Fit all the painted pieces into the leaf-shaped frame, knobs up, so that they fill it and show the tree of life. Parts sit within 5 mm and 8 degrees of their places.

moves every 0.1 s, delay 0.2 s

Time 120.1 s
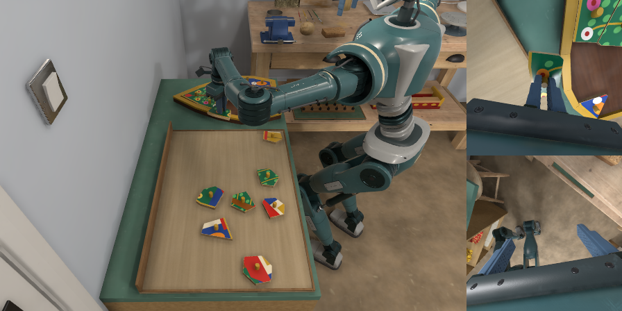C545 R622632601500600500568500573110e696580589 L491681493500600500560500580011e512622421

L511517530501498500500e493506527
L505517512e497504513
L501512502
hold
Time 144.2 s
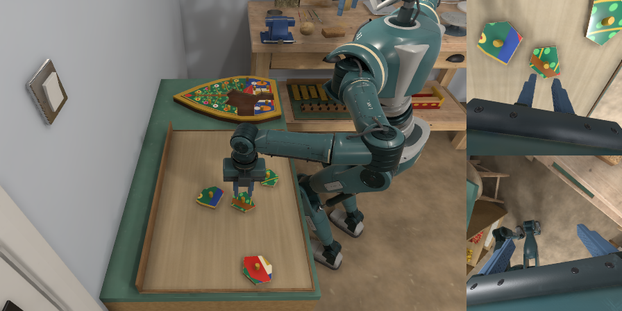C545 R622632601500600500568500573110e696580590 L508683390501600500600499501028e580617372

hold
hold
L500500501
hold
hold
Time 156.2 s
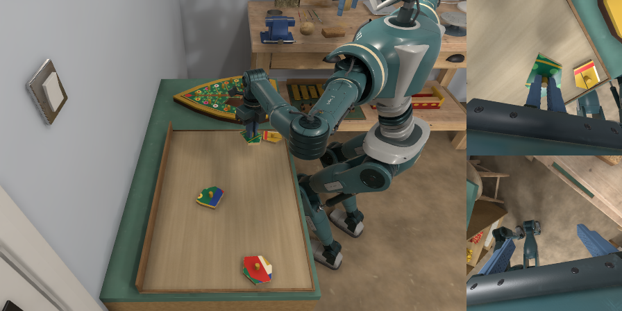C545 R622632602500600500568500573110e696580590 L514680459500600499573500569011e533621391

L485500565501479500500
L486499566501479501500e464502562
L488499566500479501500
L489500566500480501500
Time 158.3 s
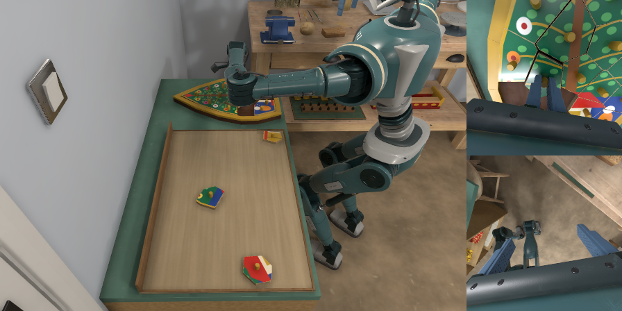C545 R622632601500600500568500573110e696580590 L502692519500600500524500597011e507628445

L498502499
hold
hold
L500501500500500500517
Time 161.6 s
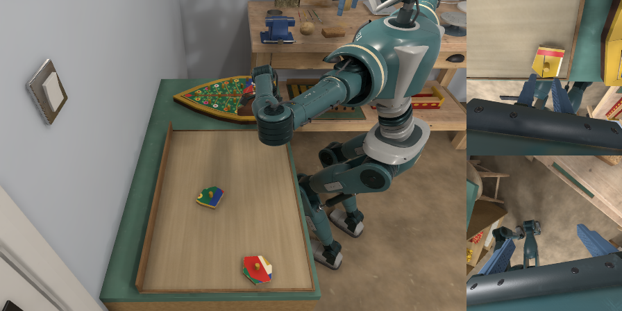C545 R622632601500600500568500573110e696581589 L538689469527596493524500597028e525624399

L500511500
L500504500
hold
hold
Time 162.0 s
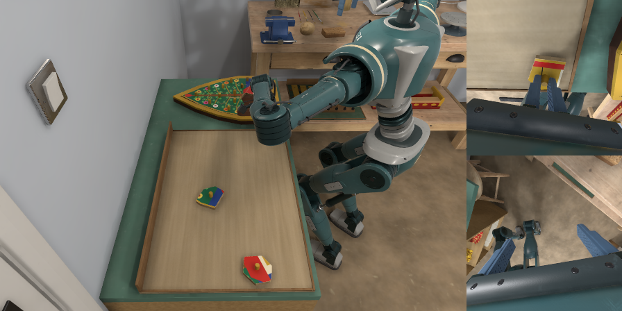C545 R622632601500600500568500573110e696581589 L538695469527596493524500597011e524625400

L500493501
L500484503
L499472513
L498465524500504500500e483496520
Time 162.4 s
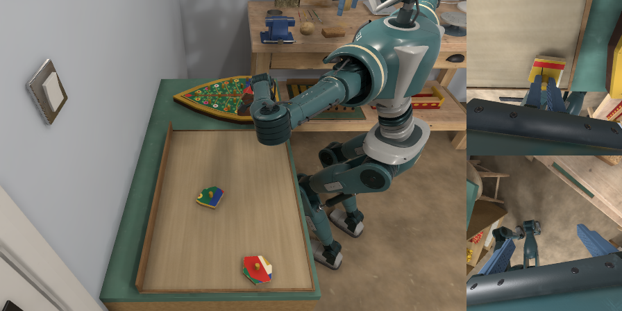C545 R622632601500600500568500573110e696581589 L538692469527596493524500597011e525624400

L498472530500517500500
L498485531500532500500
L499495528500540500500
L498498525500543501500
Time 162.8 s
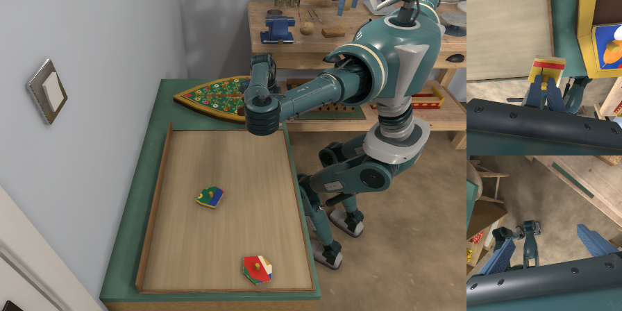C545 R622632602500600500568500573110e696580590 L537681482524596485553500585011e515624413

L498500522500544501500e484499544
L498500522500544500500e488498542
L498500523500544500500
L498500523500544500500
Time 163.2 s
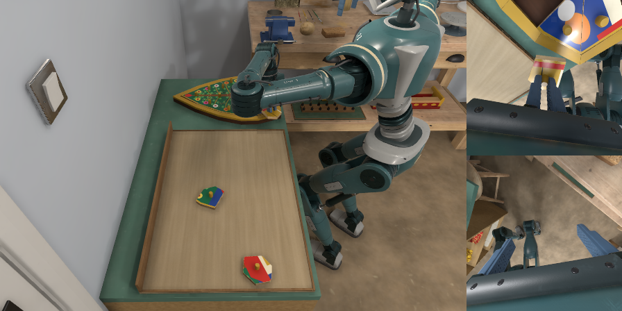C545 R622632601500600500568500573110e696581589 L536680490512596475590500544011e508624432

L498501523500544501500
L498500523501543501500
L498499523500543500500e499492528
L498499523500544500500e500485527
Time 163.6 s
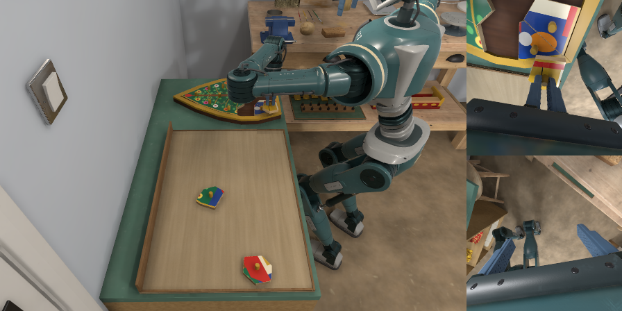C545 R622632602500600500568500573110e696580590 L535681500495596473598500482011e506625447

L498500523500545500500e501487522
L498500523500544500500e501494517
L498500523500544500500e501496513
L498500524500544500500e500496508
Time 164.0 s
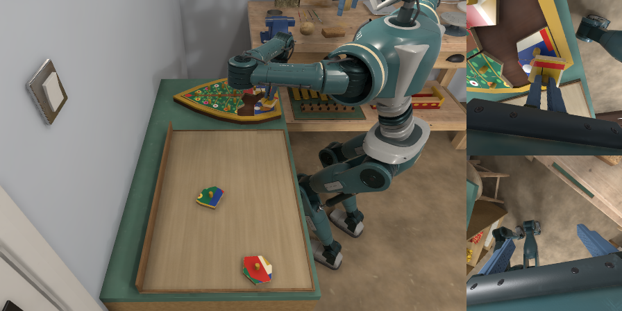C545 R622632601500600500568500573110e696580590 L534680510480596481568500427011e507620457

L499500524500545500500e501496507
L499501526500543500500e501497506
L498505531500534500500
L497510534500523500500
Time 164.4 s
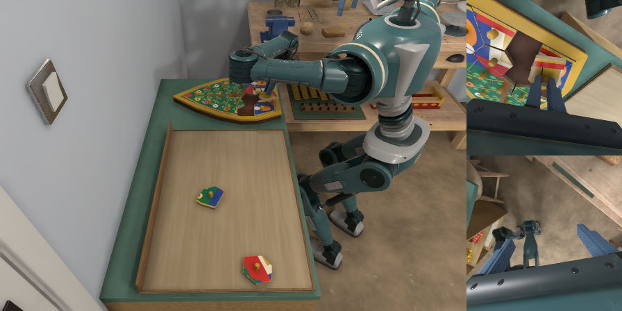C545 R622632601500600500568500573110e696580590 L534681520472596496511500401011e507619461

L499515525500512500500
L500517512
L500511503
L500504501501500500500
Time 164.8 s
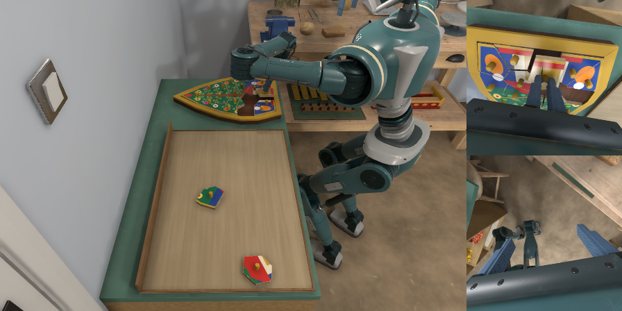C545 R622632602500600500568500573110e696581589 L533686530472596502490499401011e508621467

hold
hold
L499501500
L498501501500501500500
L498503501
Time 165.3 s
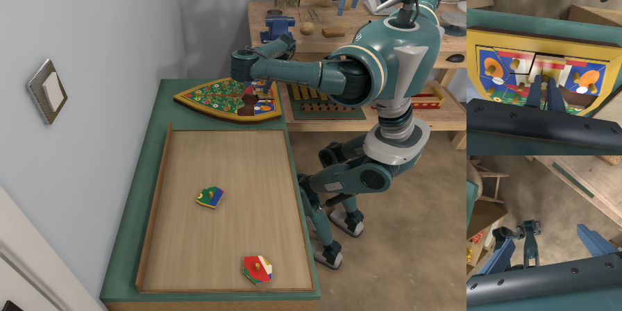C545 R622632601500600500568500573110e696581589 L533687531472596503490500401011e508622467

L499504501
L500506500
L500507500
L501507500
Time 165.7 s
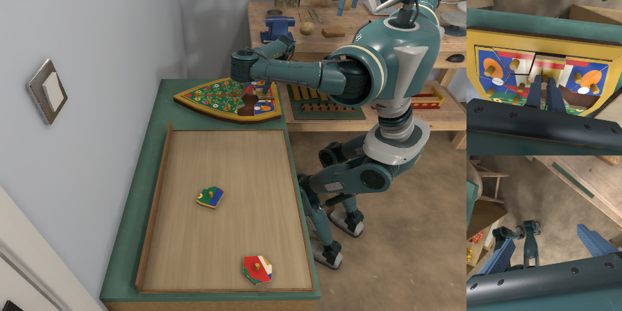C545 R622632601500600500568500573110e696581589 L532689531472596503489500401011e508623467

L501505500
L501503500
hold
L500501500
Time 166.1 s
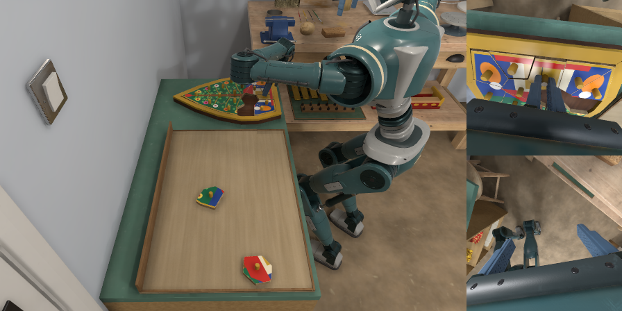C545 R622632602500600500568500573110e696581589 L533691531472596503489500401011e508624467

hold
hold
L500501500500500500517
hold
hold
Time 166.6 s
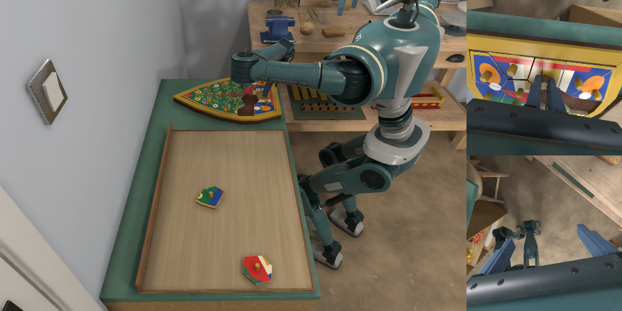C545 R622632601500600500568500573110e696581589 L533691531472596503489500401011e508624467

hold
hold
hold
L500495499
L499487498
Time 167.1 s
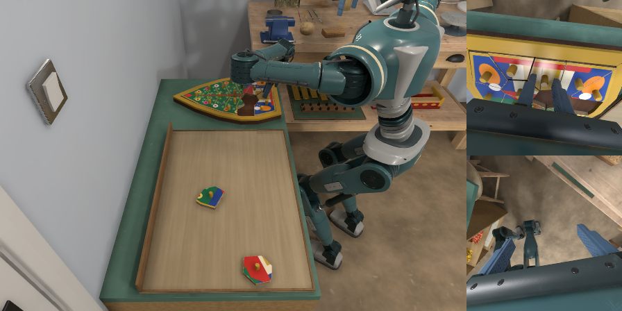C545 R622632601500600500568500573110e696581589 L533692531472596503489500401028e508624467

L495479488500499500500
L489476470500497499500
L482481452500493498500
L478490441500486497500
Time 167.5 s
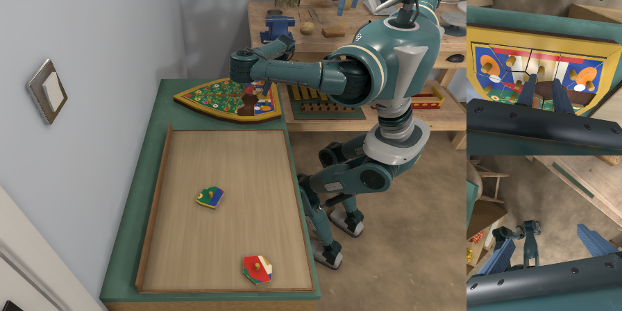C545 R622632602500600500568500573110e696581589 L531684525473596503490500400028e507621460

L476498436499480497500
L476500436500476496500
L476501435500474495500
L476501435501474495500
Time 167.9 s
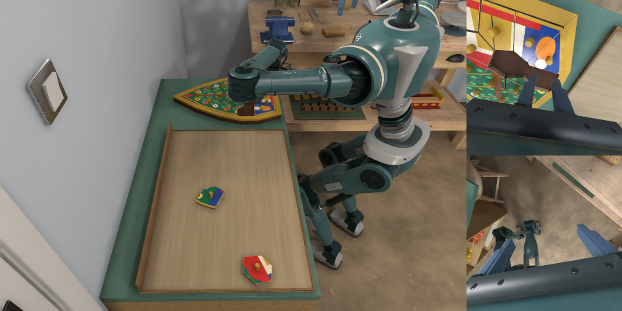C545 R622632602500600500568500573110e696581589 L521682499477597497516501401028e509621431

L476501435501474496500
L476500435501474496500
L475500435502474496500
L475500434503474496500
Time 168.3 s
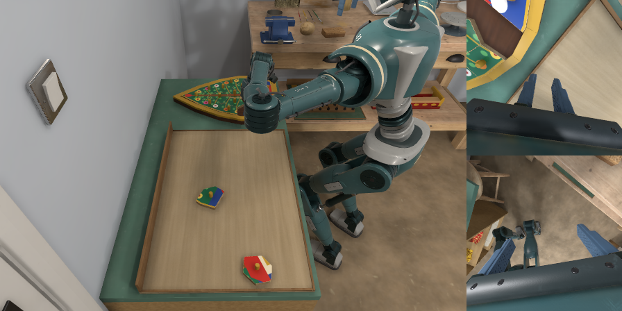C545 R622632601500600500568500573110e696581589 L511682472486599492551500414028e522622402

Re500500500 L476501435503475497500e546506460
L475501435502475497500e543508468
L475500436503474497500
L475500434503474497500
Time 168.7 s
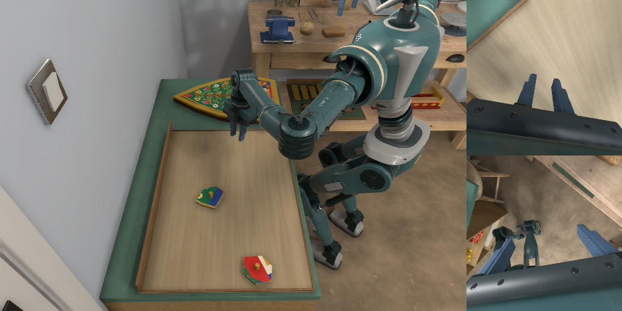C545 R622632601500600500568500573110e696581589 L501682445494600493579500439028e542625384

L476500436503475498500e526503487
L475500436503475499500e522505490
L476500437503478499500e515506494
L477500440502484500500
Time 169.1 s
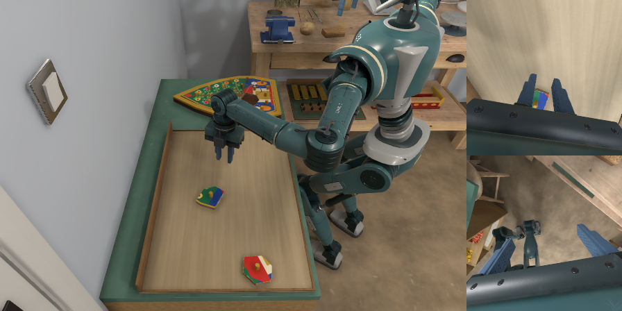C545 R622632602500600500568500573110e696581589 L491682418500600497596500472028e554626378

L481502450501489500500
L487504468
L493504484
L497502494
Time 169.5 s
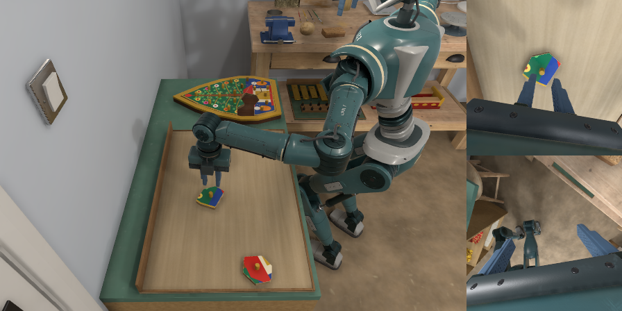C545 R622632601500600500568500573110e696581589 L484682397501600501599499489028e556626377

hold
hold
hold
hold
L500503505
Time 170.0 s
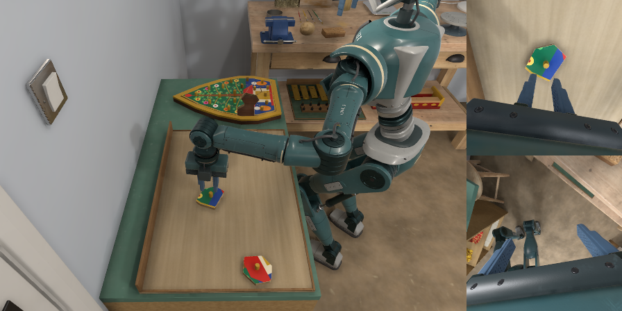C545 R622632601500600500568500573110e696581589 L483683395500600500599500489028e556626377

L500508509
L500518509
L500526507e498503501
L500527504e499506501
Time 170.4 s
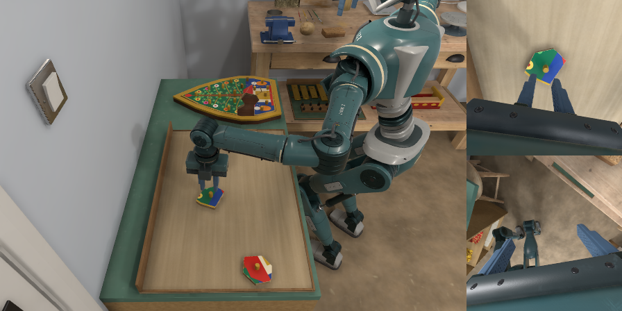C545 R622632602500600500568500573110e696581589 L483687398500600500599500489028e555626378

L500520501501500500472e498503501
L500511500
L501505500
L500501500
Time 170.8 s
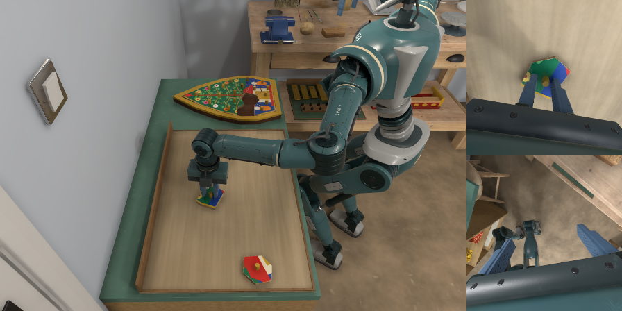C545 R622632601500600500568500573110e696581589 L483695399501600501599499489017e554627378

hold
hold
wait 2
L500493501
L501484503
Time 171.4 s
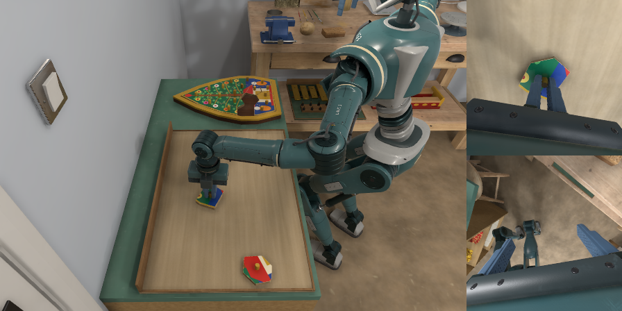C545 R622632602500600500568500573110e696581589 L483696399500600501599500489011e554627378

L503471512
L507464524500499500500e502499499
L512470541500498500500e498502501
L515482553500496500500
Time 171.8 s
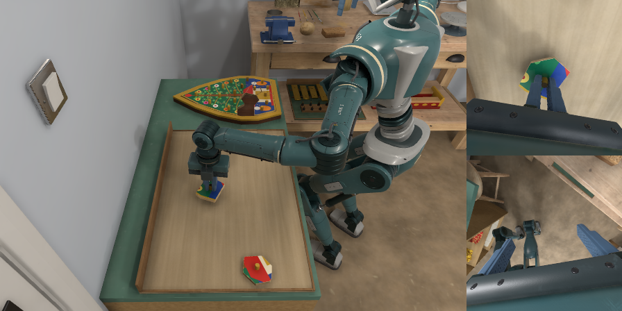C545 R622632601500600500568500573110e696581589 L485685404500600500599500489011e555626378

L517492561500494500500
L518498562500493499500
L518500562501492499500
L518501561501492499500e472498516
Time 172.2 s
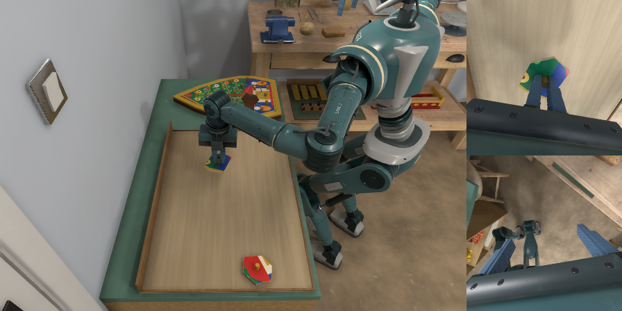C545 R622632602500600500568500573110e696581589 L491680428500600499600500497011e549625380

L518500562501492500500e468499521
L518500562501492500500
L518499563501492500500
L518500562500492500500
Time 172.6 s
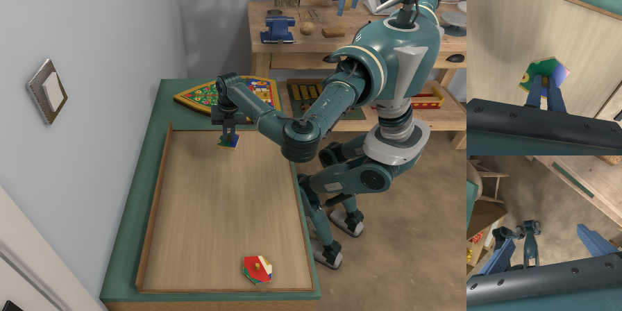C545 R622632601500600500568500573110e696581589 L499680454500600500600500509011e536624389

L518500561500491500500
L518500561501492499500e465493547
L518499561501492499500e467492553
L517500560501493500500e471493556
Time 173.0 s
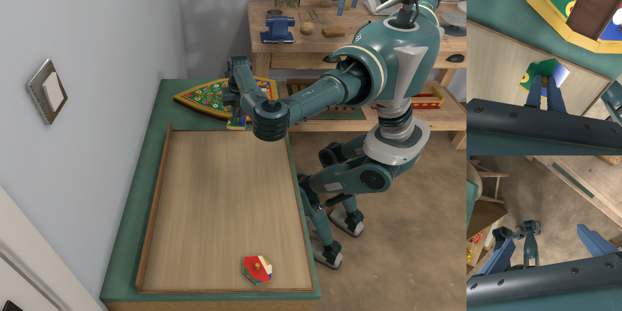C545 R622632601500600500568500573110e696581589 L506681480500600500598500520011e519621406

L516507555500495500500e477495553
L513514546
L508517528
L503517512
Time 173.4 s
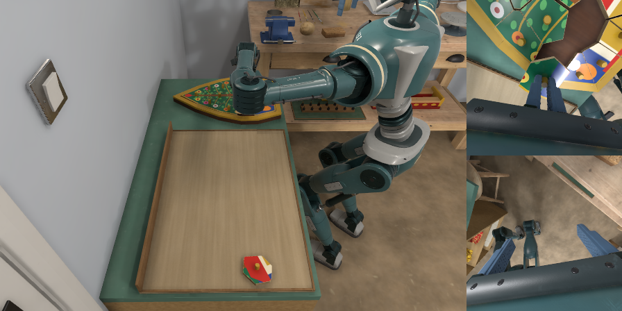C545 R622632602500600500568500573110e696581589 L512683503500600499596500527011e509619429

L500511502
hold
hold
hold
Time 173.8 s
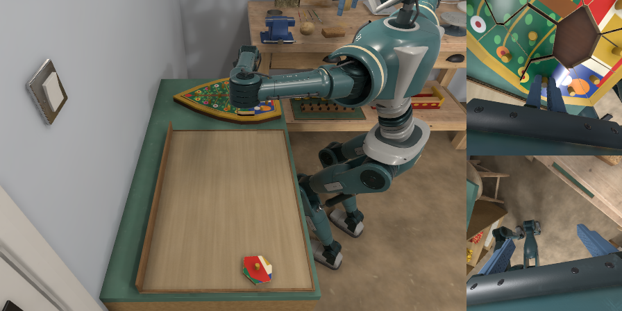C545 R622632602500600500568500573110e696581589 L513688506500600500596500527011e508621432

L499501500
L499502500500501500500
L499504500
L500505500
L500506500
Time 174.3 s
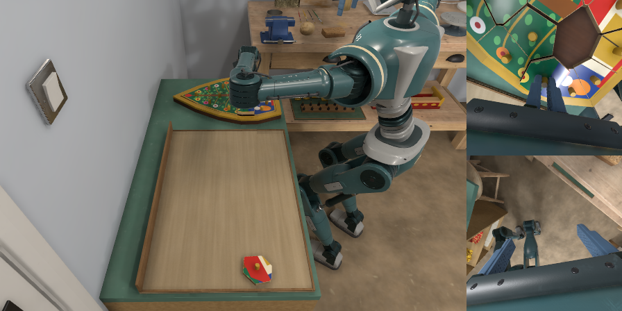C545 R622632602500600500568500573110e696581589 L513689506500600500596500526011e508621432

L500507500
L500506500
L500505500
L500503500
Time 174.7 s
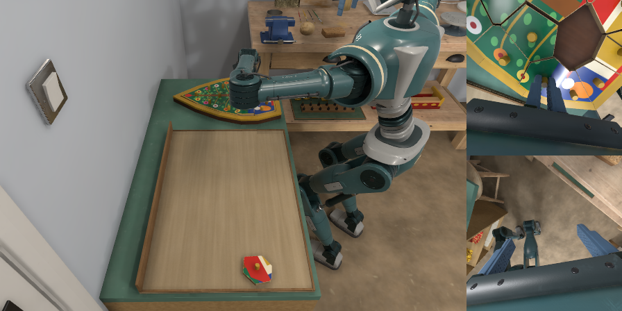C545 R622632601500600500568500573110e696581589 L513692506500600500596500526011e508622433

L500502499
hold
hold
L500501500500501500517
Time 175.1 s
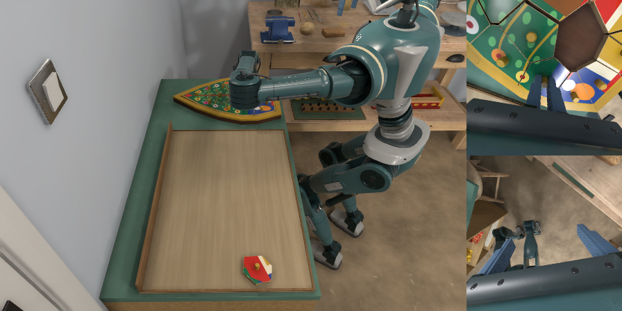C545 R622632602500600500568500573110e696581589 L513692506500600500596500526011e508623432

hold
L500500500
hold
L500498500
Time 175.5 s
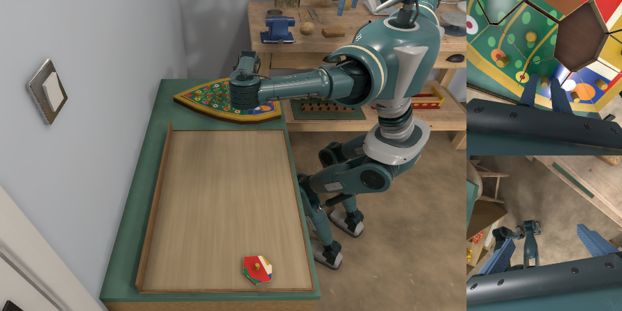C545 R622632601500600500568500573110e696581589 L513693506500600500597500526028e508623432

L500492499
L500483495
L501475480500499501500
L501474463
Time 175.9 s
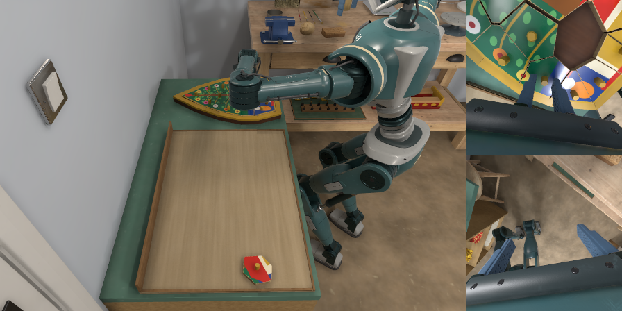C545 R622632602500600500568500573110e696581589 L513689505500600500597500526028e508622431

L501483447500499500500
L502493437500498499500
L502499432500497499500
L502501432500496500500
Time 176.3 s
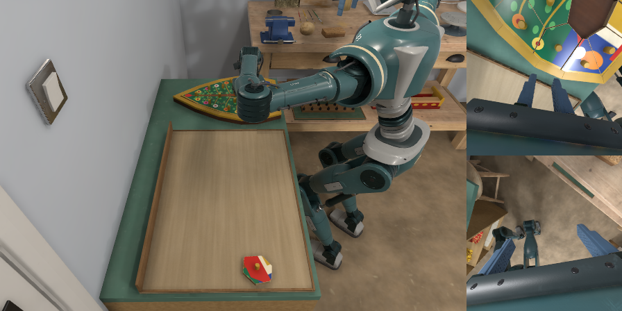C545 R622632602500600500568500573110e696581589 L514682485500600501596500528028e517621410

L502501431499496500500
L502500433499496500500e560509451
L501500433499496500500e563511459
L501501432500496500500e567510466
